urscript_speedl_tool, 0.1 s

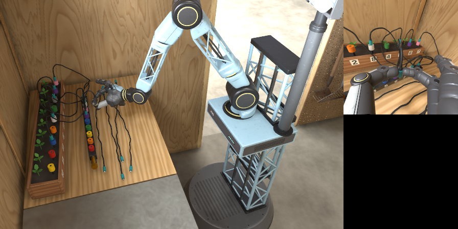R -379 1019 1285, -90 33 27, 24 -13 96, 5, tips 0 -16 157, 30 95 176, 0 13 159, -30 94 176. Base. Camera 2073, 1 66 75, 100 -2 0

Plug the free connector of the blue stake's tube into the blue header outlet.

speedl(in_tool([-0.086, -0.107, 0.090, 0.07, 0.36, 0.30]), a=5)
rq_move(255)
set_thumb([0.000, 0.000, 0.000])
set_index([0.000, 0.000, 0.000])
set_middle([0.000, 0.000, 0.000])
set_ring([0.000, 0.000, 0.000])
set_base([0.000, 0.000, 0.00])
